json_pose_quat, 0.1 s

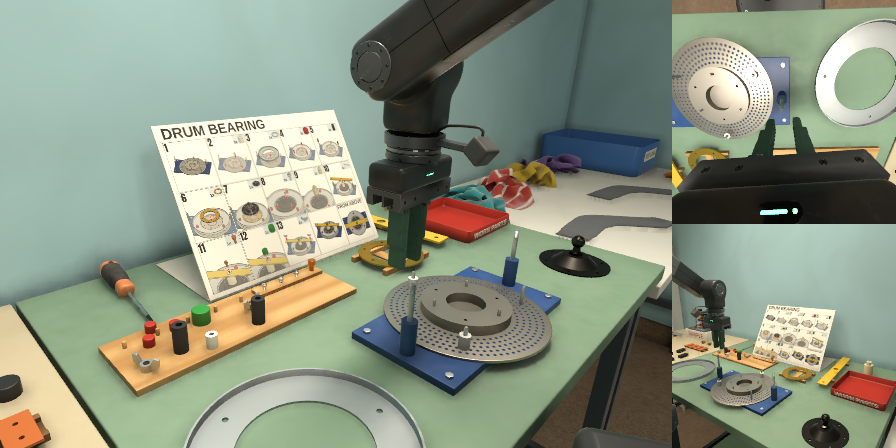R 378 -201 1002, 0 0 -100, 44 90 0, 24. Base. Camera 320 348 1239, 24 -91 -34, -96 -27 2
{"arm": {"position": [0.378, -0.201, 1.002], "rotation": [0.000, -0.224, -0.975, 0.000], "gripper": 0.024}, "base": [0.000, 0.000, 0.000]}

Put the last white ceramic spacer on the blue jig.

{"arm": {"position": [0.441, -0.184, 1.002], "rotation": [0.000, -0.232, -0.973, 0.000]}}
